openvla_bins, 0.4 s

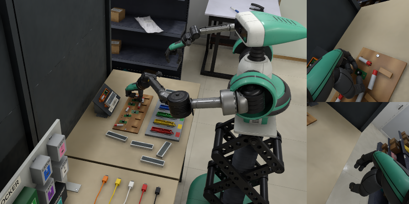R 121 -248 2087, -5 82 57, -97 -18 16, 40, tips 15 20 125, 24 75 126, 7 75 125, -10 41 66, -21 39 60. L -100 -13 1909, -6 82 58, 72 43 -54, 10, tips 17 -29 107, 18 -65 108, 6 -43 75, -10 -40 66, -21 -39 60. Base. Camera 1946, 6 -82 -57

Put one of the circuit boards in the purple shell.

128 128 128 128 128 128 105 128 128 128 128 128 128 128 128 128 128 128 128 128 128 128 128 132 131 128 128 128 28 128 127 128 128 129 128 128 128 128 128 128 128 128 128 128 128 128 128
